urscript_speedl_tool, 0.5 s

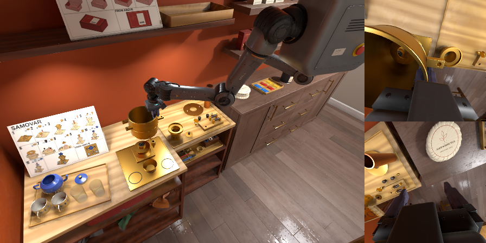R 445 640 1201, 0 100 0, 96 0 28, 94. L -134 715 824, 2 100 1, 87 -2 50, 8. Base. Camera 1732, 2 67 74, 100 -3 0

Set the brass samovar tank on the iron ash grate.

speedl(in_tool([0.000, 0.000, 0.000, 0.00, 0.00, 0.00]), a=5) # right
rq_move(0) # right
speedl(in_tool([-0.055, -0.069, 0.057, 0.00, 0.00, 0.01]), a=5) # left
rq_move(255) # left
set_base([0.000, 0.000, 0.000])
